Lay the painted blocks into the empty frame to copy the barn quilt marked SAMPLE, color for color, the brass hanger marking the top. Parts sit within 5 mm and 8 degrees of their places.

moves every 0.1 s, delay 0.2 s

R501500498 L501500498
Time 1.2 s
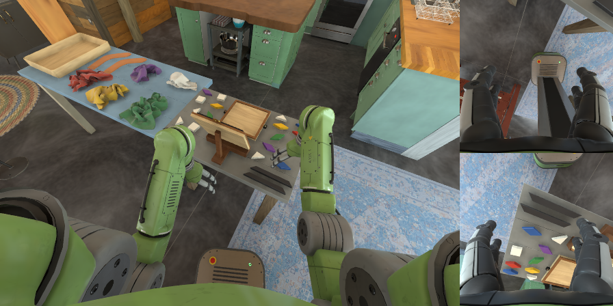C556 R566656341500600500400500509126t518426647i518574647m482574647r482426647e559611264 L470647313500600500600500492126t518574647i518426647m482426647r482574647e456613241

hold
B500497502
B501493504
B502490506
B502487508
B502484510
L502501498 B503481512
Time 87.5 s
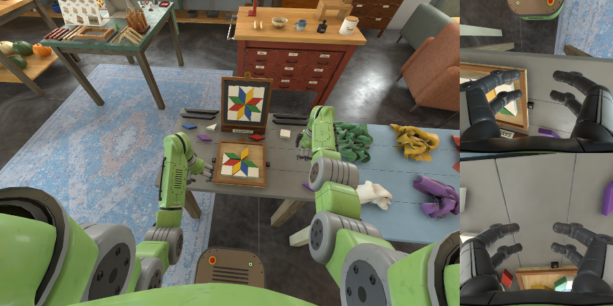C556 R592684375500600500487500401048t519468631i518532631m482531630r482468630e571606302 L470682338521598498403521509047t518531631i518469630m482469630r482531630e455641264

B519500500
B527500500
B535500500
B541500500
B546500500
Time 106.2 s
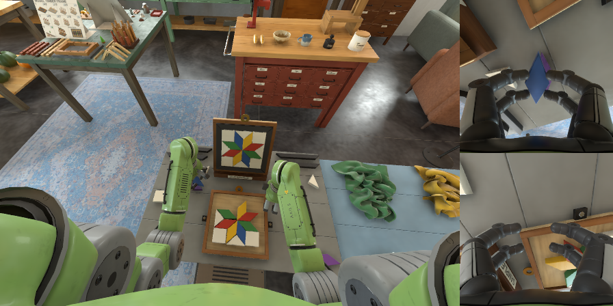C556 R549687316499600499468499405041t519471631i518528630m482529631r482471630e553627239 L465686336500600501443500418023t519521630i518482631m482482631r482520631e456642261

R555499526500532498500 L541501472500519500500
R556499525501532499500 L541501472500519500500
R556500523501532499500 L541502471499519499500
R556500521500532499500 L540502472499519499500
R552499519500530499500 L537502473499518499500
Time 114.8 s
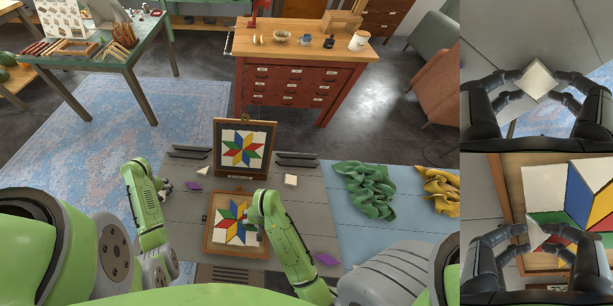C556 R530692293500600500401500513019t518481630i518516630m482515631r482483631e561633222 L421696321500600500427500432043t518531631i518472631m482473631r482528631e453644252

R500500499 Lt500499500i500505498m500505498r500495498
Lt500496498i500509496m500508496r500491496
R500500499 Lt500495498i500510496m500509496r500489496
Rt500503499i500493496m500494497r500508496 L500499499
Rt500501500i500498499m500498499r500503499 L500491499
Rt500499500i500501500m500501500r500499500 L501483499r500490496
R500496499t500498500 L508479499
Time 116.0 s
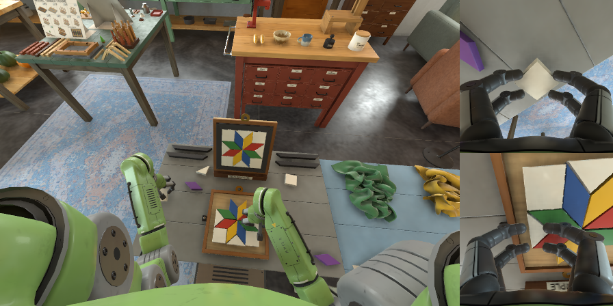C556 R531689293500600500401500512025t518478631i518519631m482519631r482480631e561633222 L429687321499600500427500432043t518531631i518473631m482473631r482528631e454642250

R541495544500483499500 L556501493499501499500
R542498545500483499500t500497504 L555501493499501499500
R543499544500482499500 L555500493500501499500
R543499544501482499500i500500501 L555500493500502499500
R543499544501482499500 L556501493
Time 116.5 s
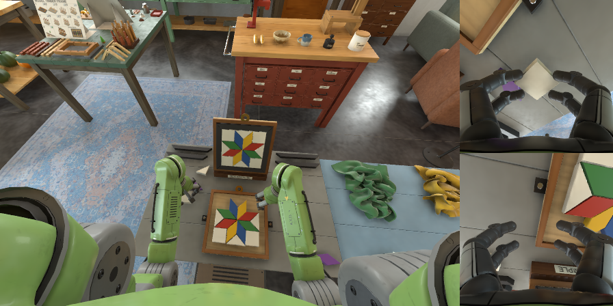C556 R548685312499600500401499487062t518462639i518539639m482539640r482461639e553632236 L457686317499600500425499433043t518531631i518473631m482473631r482528631e454642243

R542500543501483499500 L555502492500501498500
R539500541501484499500t500499501 L551502493500501498500
R534499536501486499500 L545502494
R524499525501490499500 L532502495
R514499514501494499500 L519501496
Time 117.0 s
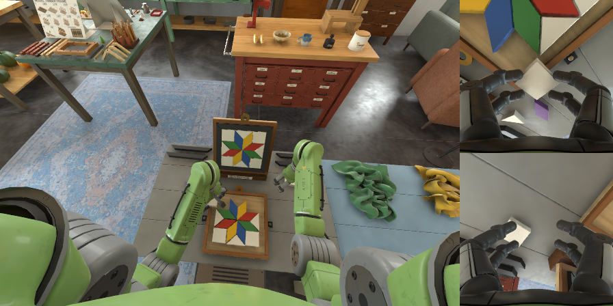C556 R570685335499600499410499457061t518462640i518539640m482539640r482461640e556629260 L485687314499600500424499435043t518531631i518473631m482473631r482528631e453644246

R506499506 L509499497
R502499502501499499500 L503499498
hold
hold
hold
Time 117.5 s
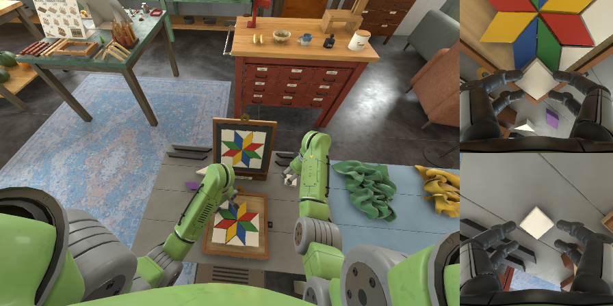C556 R577685342500600500415500448062t518461640i518539640m482539640r482461640e559627268 L494687312500600500424500435043t518531631i518473631m482473631r482528631e454644249

hold
R499499499
hold
R498498498
hold
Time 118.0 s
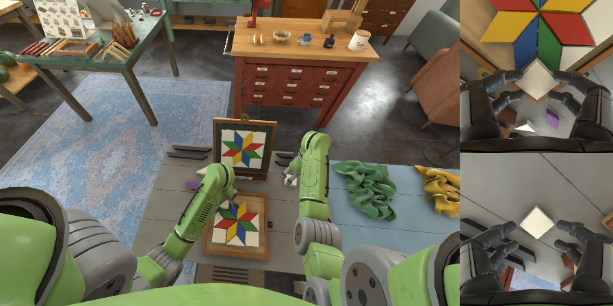C556 R577685342500600500415500448062t518461640i518539640m482539640r482461640e559627267 L494687312500600500424500435043t518531631i518473631m482473631r482528631e454644249

R499499499
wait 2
R499508499t500504495i500495493m500495493r500506493 L499503500500502500500
R499517499t500505492 L499507500500503500500
R499523498i500495493m500495493r500505493 L500509500
R499522499i500496496m500496496r500504496 L501508499500501500500
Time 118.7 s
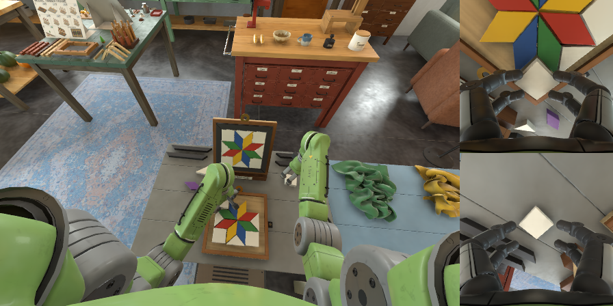C556 R577686342500600500415500448059t518463639i518538639m482537638r482463638e559628267 L494688313500600500423500436043t518531631i518473631m482473631r482528631e454644249

R500517499t500501499i500495498m500495498r500504498 L501506498
R500511499t500501499i500496499m500496499r500504499 L501504497
Rt500502498i500497499m500495499r500505499 L501502497
Rt500503499i500494500m500495500r500505500 L500501497
Rt500504499i500495500m500495500r500505500 L500501498
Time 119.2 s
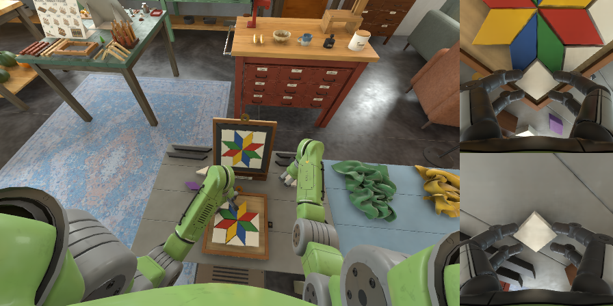C556 R577696342500600499415500448047t518467632i518530631m482529631r482470631e559631267 L495692312500600500422500438043t518531631i518473631m482473631r482528631e454645249

Rt500504500i500500499m500501500r500501500
Rt500499500i500497498m500498499r500502499
Rt500502499i500493497m500494497r500506497
Rt500503498i500490496m500490496r500509496
Rt500505499i500490497r500510496
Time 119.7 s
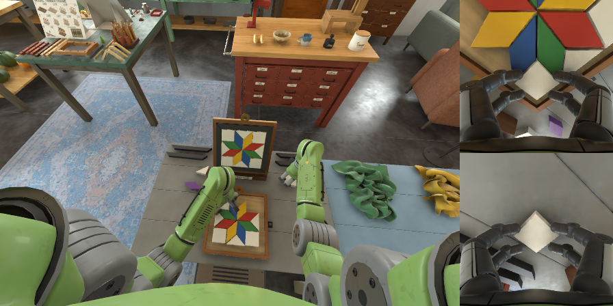C556 R577696342500600500415500448043t519470631i518529631m482527631r482473631e559631267 L495692312500600500422500438043t518531631i518473631m482473631r482528631e454645249

hold
hold
Rt500505498
L499499499
hold
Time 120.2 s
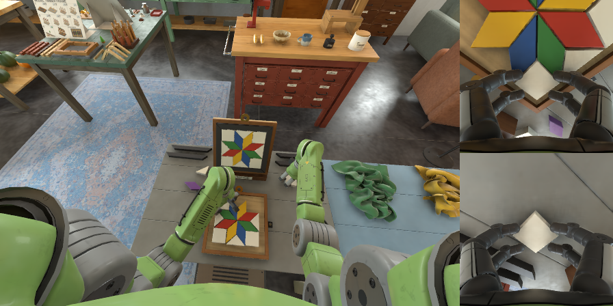C556 R577696342500600500415500448043t519469631i518528631m482526630r482472631e559631267 L495692312500600500422500438043t518531631i518473631m482473631r482528631e454645249

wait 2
R500491499 Lt500497499i500505499m500505499r500494498
R499483498 Lt499500500i500501500m500501500r500499500
R495479496 L499496499t500501501i500499500m500499500r500501500
R488481491500499500500 L499492500500501500500i500498500m500498500r500502500
R478484485500498500500 L496489504500506500500
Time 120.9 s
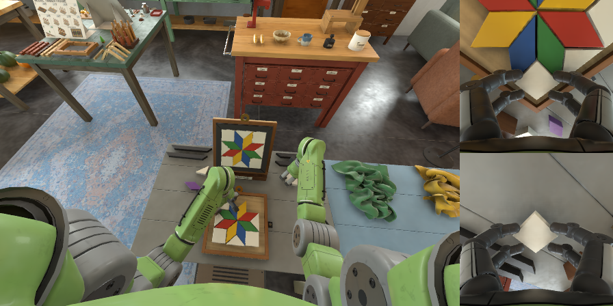C556 R576692342500600500415500448043t519469631i518528631m482526630r482472631e559630267 L495692312500600500422500438043t518531631i518472631m482473631r482528631e454645248

R468490479500497500500 L492489510500514500500t500501501i500496500m500495500r500503500
R464495475500497500500e490499475 L483491521500527500500t500500499e503499505
R463498475499497501500e494499485 L475494530501538500500e506495515
R463499475499497501500 L469497533500544500500
R463500475500497500500 L468498533500545501500
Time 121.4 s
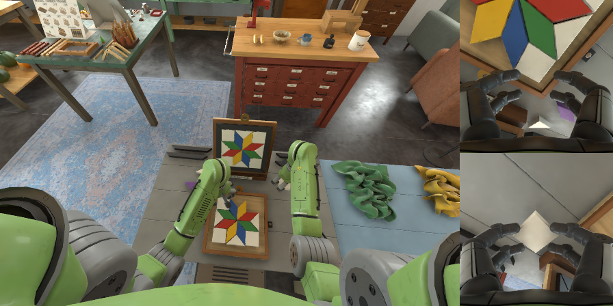C556 R563686333501600501417501444043t519469631i518528631m482526630r482472631e555630257 L490688318500600500407500462048t518532632i518469631m482469631r482531631e455644251

R463501474500497500500 L468499533501546501500
R464500475500497501500 L470499534501546500500
R464501475499496501500 L474499536501546500500
R464502476499496501500 L479500538501545501500
R467503477500497501500 L486500539501542501500
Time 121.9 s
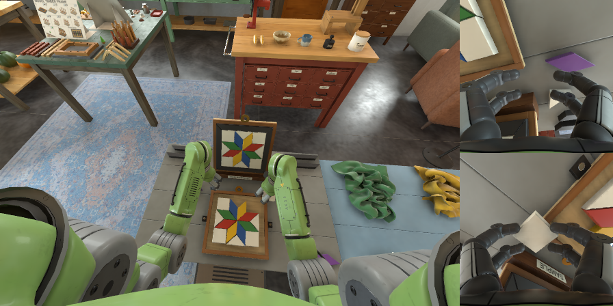C556 R544687320500600501420501440043t519469631i518528631m482526630r482472631e552632244 L474688336501600499409501542048t518532631i518468631m482468631r482532631e457642261

R471503480500498501500 L491500537501536501500
R480501486500498501500 L496499527501526500500
R488500491 L499499516501516500500
R494500494 L501499507501508500500
hold
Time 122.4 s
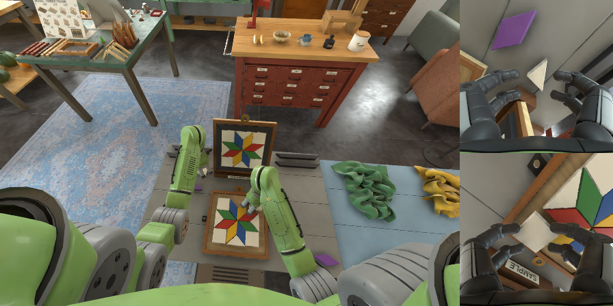C556 R530688310500600501423501436043t519469631i518528631m482526630r482472631e554633237 L468688353500600499451501587048t518532631i518468631m482468631r482532631e458637277

hold
L500499499
hold
hold
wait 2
R500500499
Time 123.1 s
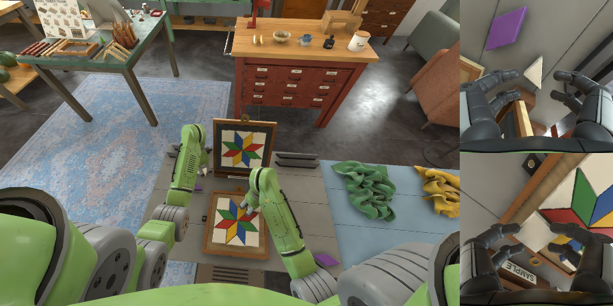C556 R528688309500600500423500436043t519469631i518528631m482526630r482472631e554633237 L468688355500600500454500589048t518532631i518468631m482468631r482532631e458636279

R501500499
hold
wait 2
R499503499500499500500 L500506499t500496499i500505499m500505499r500496499
R498507500500497500500 L501513499
R498509500 L501518498r500495500
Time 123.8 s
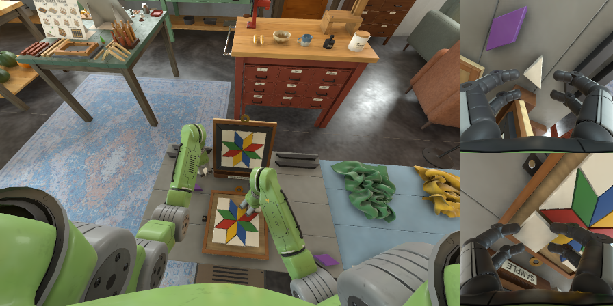C556 R529688310500600500423500436043t519469631i518528631m482526630r482472631e554633237 L468688355500600500454500589048t518532631i518468631m482468631r482531631e458636279

R499508499 L500518499t500495500i500505500m500505500r500495500
R499506497m500492498 L500514499501499500500i500505500m500505500r500495500
R499504497 L500508499i500505500m500505500r500495500
R498502498500500500500 Lt500498500i500505500m500505500r500495500
R499501498 Lt500498500i500505500m500505500r500495500
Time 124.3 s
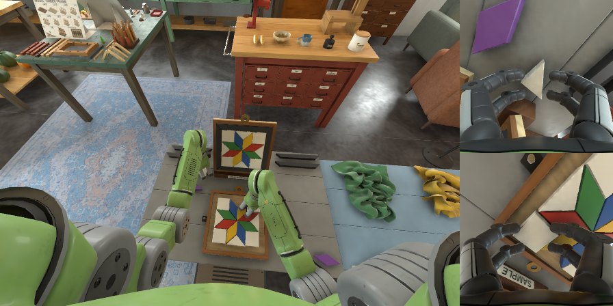C556 R528692309500600500425500434042t519469631i518528631m482526631r482472631e554634237 L469697355500600500454500589033t518525630i518476630m482476630r482524630e458638278

R499500498 Lt500497500i500505500m500505500r500495500
Lt500496500i500505500m500505500r500495500
R500500499 Lt500496500i500505500m500505500r500495500
Lt500496500i500505500m500505500r500495500
Lt500496500i500500501m500499500r500500499
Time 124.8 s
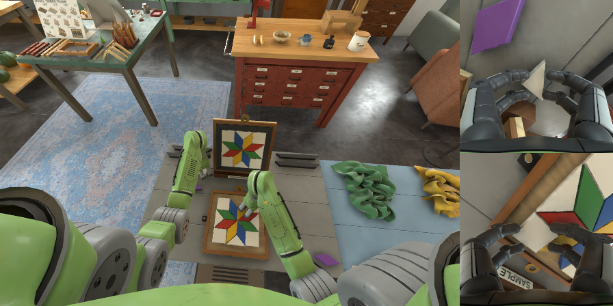C556 R527693309500600500425500434042t519469631i518528631m482526631r482472631e554634237 L469697355500600500454500589021t518520630i518483630m482483630r482517631e458638278

L500500499t501500500i500501499m500501499r500498499
Lt500499498i500505497m500505497r500495497
Lt500497497i500509495m500509496r500492496
Lt500495498m500509496r500490496
Lr500490495
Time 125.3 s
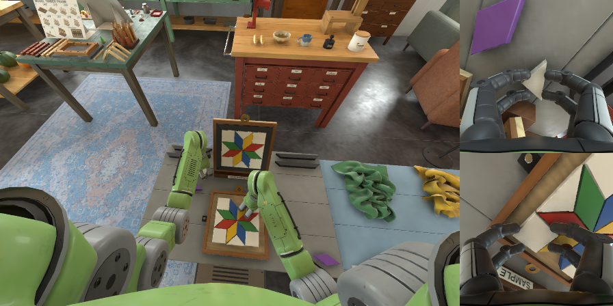C556 R527693309500600500425500434042t519469631i518528631m482526631r482472631e554634237 L469697355500600500454500589019t518519630i518484631m482484630r482517631e458638278

Rt500504498i500493498m500494498r500508497 L500498499
Rt500501499i500498499m500498499r500503499 L500491499
R500499499t500499501i500501500m500501500r500499500 L500483498
R500496499r500498500 L499479494500501500500
R501492499500501500500t500499502i500502500m500502500 L498481488499503500500
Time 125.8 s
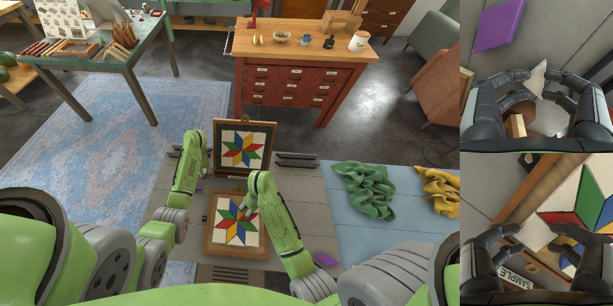C556 R527693309500600500425500434043t519469631i518528631m482526631r482472631e554634236 L469695355500600501454500589018t519518631i518484631m482484630r482517631e458638278

R506489501500506500500t500499501i500504500m500505500r500496500 L498485478499506500500
R515489505500513500500t500500499m500505500 L499489468500508500500
R529491512500526500500t500501498 L504495464500509501500
R540493518500538500500i500501499 L512498465499510501500
R546496522500543499500t500500499 L520500469499511500500
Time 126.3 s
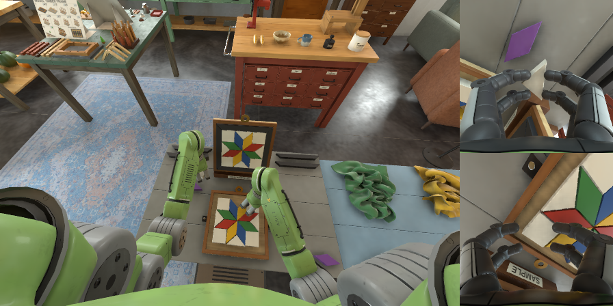C556 R532689311499600500417499445047t519468632i518531631m482531631r482468631e554633237 L468687344500600501462499592018t519518631i518484631m482484630r482517631e458639271

R546499525500544499500 L526500474499511500500
R544500528500545499500 L530501479499510500500
R541500531500545499500 L532500482499509500500
R538499534500545499500 L533500483500509499500
R535499536500545499500 L534500484500509499500
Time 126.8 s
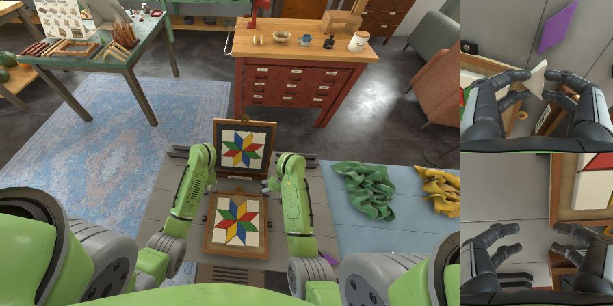C556 R555688324499600500402499520048t519468630i518532630m482532631r482468631e553635246 L480687331499600500480500598018t519518631i518484631m482484630r482517631e457640259

R532499539501545499500 L534500484500509499500
R529499542501544499500 L534500484500508500500
R526499545501544499500 L533501484499508500500
R523499546501543499500 L532502483499509499500
R518499544501539500500 L529502483500509499500
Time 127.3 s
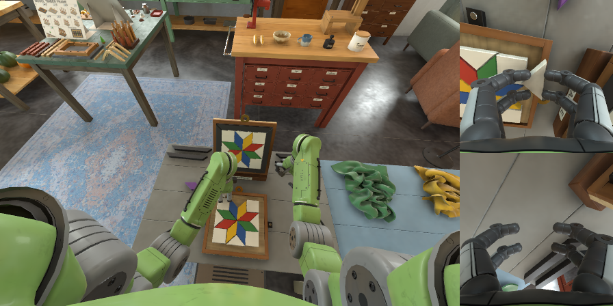C556 R572688344499600499447500585048t519468630i518532630m482532631r482468631e557634267 L498687323499600501495499600018t519518631i518484631m482484630r482517631e459640258

R514499540501534500500 L524502484500508499500
R509499529501525499500 L517500487500505499500
R504498517501515499500 L510500491500503499500
R500499507501507500500
R499499502 L501499498
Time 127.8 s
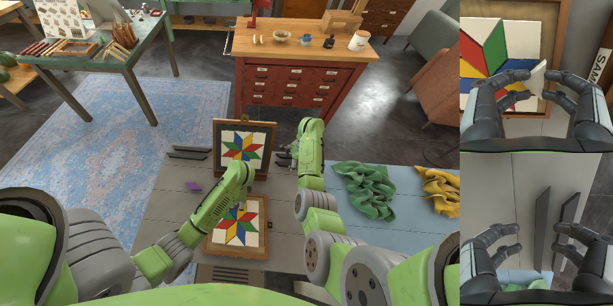C556 R580688363500600499504501600048t519468630i518532630m482532631r482468631e563627288 L511688315499600500508500600018t519518631i518484631m482484630r482517631e461640257

hold
hold
hold
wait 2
R498498499
hold
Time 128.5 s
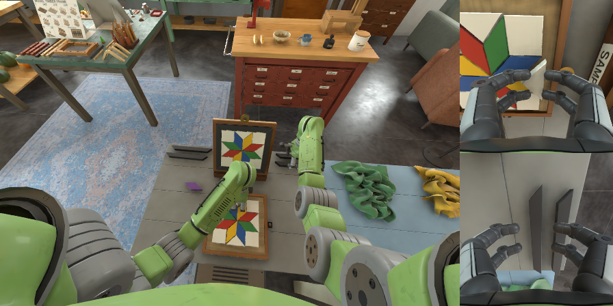C556 R580688365499600500507500600048t519468630i518532630m482532631r482468631e563626290 L512688315500600500509500600018t519518631i518484631m482484630r482517631e462640257

R499499499
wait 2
R514504498t500502500i500497500m500498499r500503499 L499503499500499500500
R526510496501501499500t500504500i500495500m500496499r500505499 L499507499500497500500
R526515496m500495500r500505500 L499509499
R516516497t500506500i500495500m500495500r500505500 L500508498
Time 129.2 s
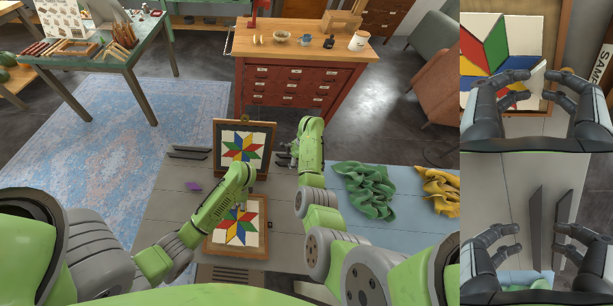C556 R582689365500600500507500600047t519469630i518532630m482531631r482468631e564626290 L512689315500600500508500600018t519518631i518484631m482484630r482517631e462640257

R508515498500500500500i500495500m500495500r500505500 L499506497
R502511499i500495500m500495500r500505500 L499504497
R499505500t500502500i500495500m500495500r500505500 L498502497
Rt500502500i500495500m500495500r500505500 L499501497
Rt500502500i500495500m500495500r500505500
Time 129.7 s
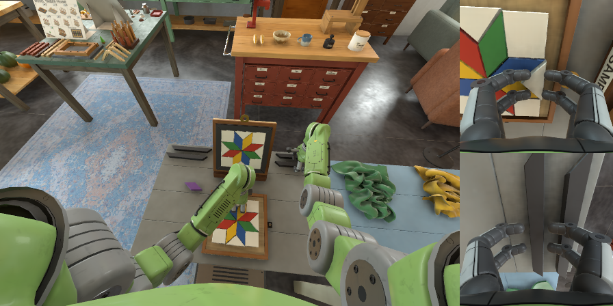C556 R590697364500600500508500600032t519476631i518524630m482524630r482476630e567626290 L511693314500600500506500600018t519518631i518484631m482484630r482517631e461641257

Rt500503500i500495500m500495500r500505500
Rt500504500i500495500m500495500r500505500 L499500499
Rt500504500i500495500m500495500r500505500
Rt500504500i500500501m500500501r500500501
Rt500504500i500501500m500501500r500500499
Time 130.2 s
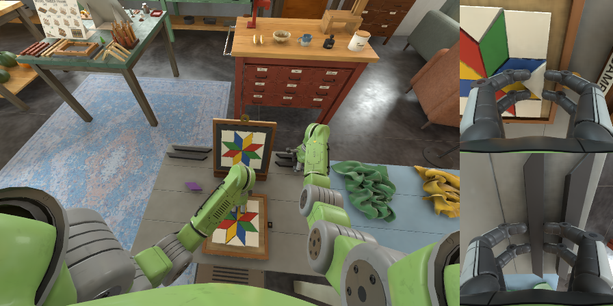C556 R590697364500600500508500600021t519480631i518517630m482517630r482483630e567626290 L511693314500600500506500600018t519518631i518484631m482484630r482517631e461642256

Rt500504500r500500499
Rt500500499i500496498m500496498r500504498
Rt500502498i500492497m500492497r500507498
Ri500491496m500491496r500507497
R500498499t500504498i500491496m500491496r500509496 Lt500497498i500506497m500507497r500492496
R500491498t500505497i500490495 Lt500499499i500502499m500502499r500497498
R499482498500499500500m500490495r500510495 Lt500501500i500499500m500499500r500501500
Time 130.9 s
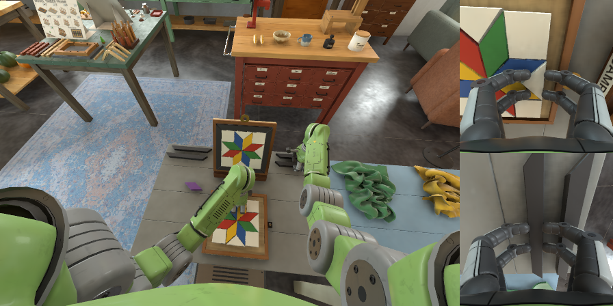C556 R590697364500600500508500600017t519483631i518516631m482516631r482483631e568626290 L511693314500600500506500600018t519518631i518484631m482484630r482517631e461642256

R495477492500495500500 L499496499t500502500
R490478483500488500500 L498492499500499500500t500503500i500497500m500498500r500503500
R482483467500476500500m500491496 L493489502500494500500t500505500i500493500m500494500r500506500
R474488455500466500500 L485489505500486500500t500509500i500489500m500489500r500510500
R469494448499460500500 L470491511500473500500t500507501
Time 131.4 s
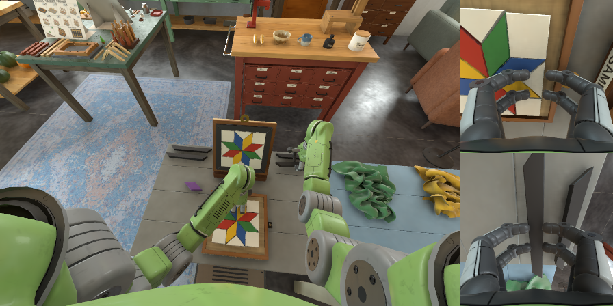C556 R587689359500600501496499600017t519483631i518516631m482516631r482483631e566628286 L511691314500600500505500600023t519521631i518482631m482482631r482519631e461641256

R466498448499459500500 L458494517500462500500t500504500
R465500450499459500500 L451497521500457500500
R464501451499458500500 L449499523500456500500
R462501453498458500500 L450500525500456501500
R461501453499458500500 L452500527500456501500
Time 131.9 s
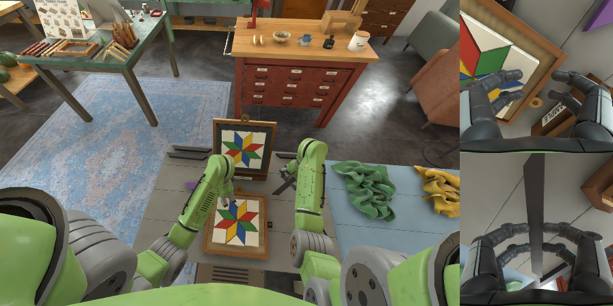C556 R572686334500600502432499573017t519483631i518516631m482516631r482483631e557635261 L493688322501600500449501586041t519528631i518472631m482472631r482528631e458641255

R461500454499458500500 L455500529500455501500
R460500454499457500500 L457500532500455501500
R459500456499457500500 L460499536500454502500
R459501457499458500500 L465499539501454502500
R458501457499457501500 L471499542501454501500
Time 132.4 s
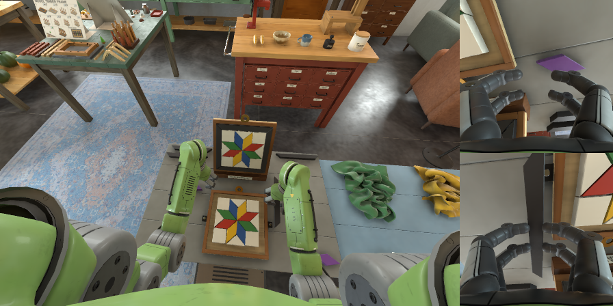C556 R551686311501600501400501507017t519483631i518516631m482516631r482483631e553635236 L469688337501600499403501523041t519528631i518472631m482472631r482528631e457642262

R457501457499457501500e521483472 L477499545501454501500e498497522
R457501457499457501500e526488481 L482499548501453501500e498496521
R457502458499457501500e529499491 L488499549500453501500e497484548
R457502458500457501500 L493499552499454500500
R458502458499457501500 L498498553500455500500
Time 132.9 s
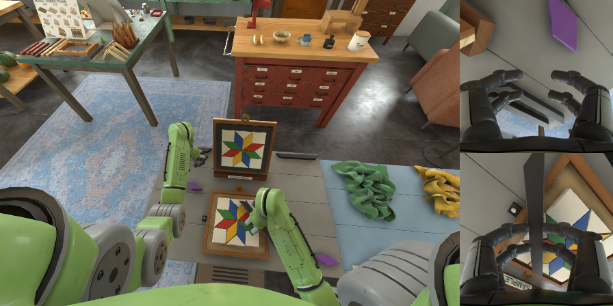C556 R530686289501600500423501436017t519483631i518516631m482516631r482483631e562629220 L456688360500600501418500442041t519528631i518472631m482472631r482528631e455638281

R462502461499460501500 L502499548501458500500
R466502465499465501500 L504498542502463501500
R475501474499475501500 L504498529502474500500
R485501483499485501500 L503498517502485500500
R493501491499493501500i500491496r500511494 L502499508502493500500
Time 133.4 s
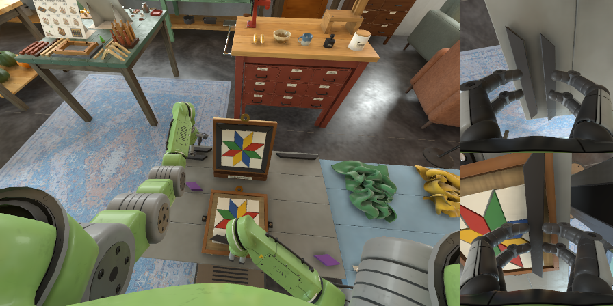C556 R510687269501600501482501402017t519483631i518516631m482516631r482483631e574629225 L455687384500600498479498402041t519528631i518472631m482472631r482528631e455623306

R497500495499497501500
L501499500501499500500
hold
hold
hold
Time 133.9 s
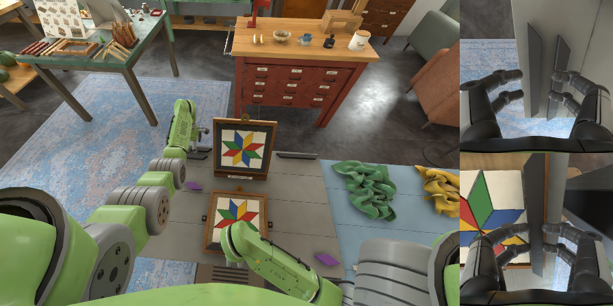C556 R508687267500600500491500400017t519483630i518516631m482516631r482483631e574630228 L456687388500600500489500401041t519528631i518472631m482472631r482528631e455619311

hold
L501499499
R501500499
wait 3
R501505499 L501505499t500493500i500505500m500505500r500495500
R501509500 L502513500
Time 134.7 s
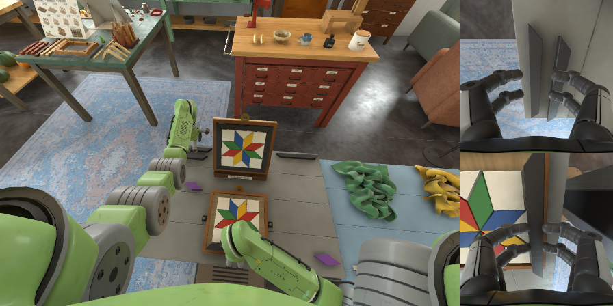C556 R508687267500600500491500400017t519483630i518516631m482516631r482483631e574630228 L456687388500600500489500401041t519528631i518472631m482472631r482528631e455619311

R502509500 L502518500500499500500i500505500m500505500r500495500
R502506501501500500500 L502517500i500505500m500505500r500495500
R501503502 L501513499i500505500m500505500r500495500
R500501502500500499500 L500507499t500499500i500505500m500505500r500495500
R499501501500500497500 L500503499t500497500i500505500m500505500r500495500
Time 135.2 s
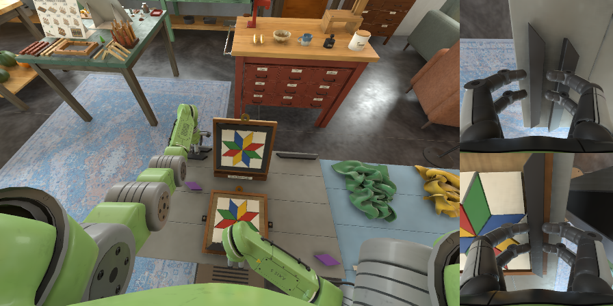C556 R509691267500600500491500400017t519483630i518516631m482516631r482483631e575631227 L457695388500600499490499401027t519521631i518479631m482478631r482521631e456618312

R499503500500500496500 Lt500497500i500505500m500505500r500495500
R497502500500500497500 Lt500496500i500505500m500505500r500495500
R496501499 Lt500496500i500500499m500501500r500500499
R497501499500500502500 Lt500496500i500499499m500500499
R499501499500500505500 Lt500500499i500503498m500503498r500496498
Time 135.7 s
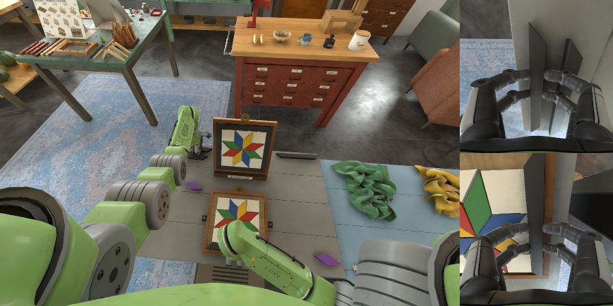C556 R508692268505600500491500400017t519483630i518516631m482516631r482483631e572631229 L457696389500600500490500401018t519517631i518484631m482484631r482517632e456618313

R500501499 Lt500498498i500507497m500507497r500493497
R501500499 Lt500497497i500511496m500510496r500490496
Lt500496497m500510495r500489495
hold
Lt500495497m500510495
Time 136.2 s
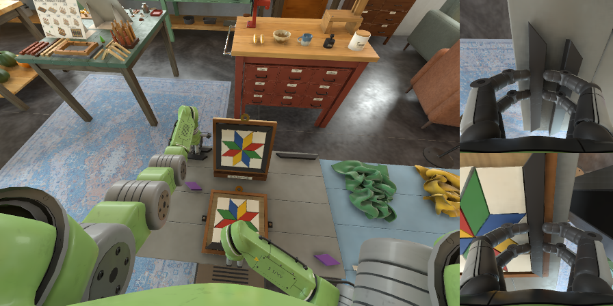C556 R508692268500600500491500400017t519483630i518517631m482517631r482483630e573632228 L457696389500600500490500401018t519517631i518484631m482484631r482517631e456618313

Rt500504498m500490495
Rt500503499i500493497m500493497r500509496 L500498499
R500500499t500501500i500497499m500497499r500503499 L499491499
R500499499t500499500i500501500m500501500r500499500 L499482498500501500500
R500496499t500498500i500502500m500502500 L496478495500506500500
R501492499501501500500t500498500i500503500m500503500r500498500 L493478490500514500500
R505490504501505500500t500494500i500507500m500507500r500494500 L486483481500529500500
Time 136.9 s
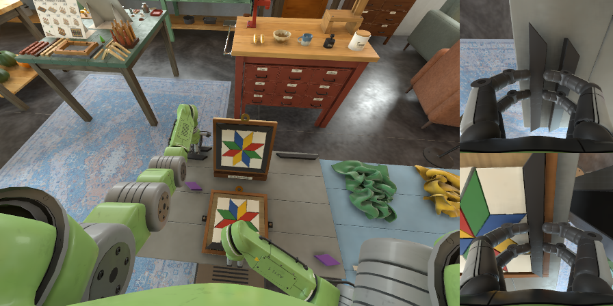C556 R508692268500600500491500400018t519483631i518516631m482517631r482483631e574631228 L457693388500600500489500401017t519517631i518484631m482484631r482517631e456619312

R510490511500510500500t500490501i500510499m500510499r500490500 L480488474500542500500
R520491522500520500500r500491500 L478494469499548500500
R529494532500530500500t500495500 L479498468499549500500
R534497538500534500500i500502500 L481500467499549500500
R535499539501535499500 L483500467499549501500
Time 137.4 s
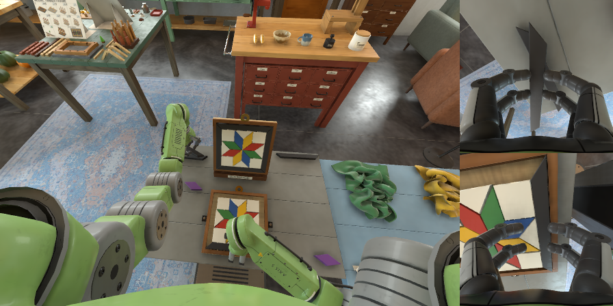C556 R512688273500600500476500403037t519473631i518526631m482526631r482474631e572630225 L449685379500600501438501421017t519517631i518484631m482484631r482517631e452627301

R536499539501535499500 L485500467499549501500
R536500538501535499500 L488500467499549500500
R536500538501535499500 L491500466499550500500
R536500539501535499500 L494500465500550501500
R536499539500535499500 L498500465500549501500
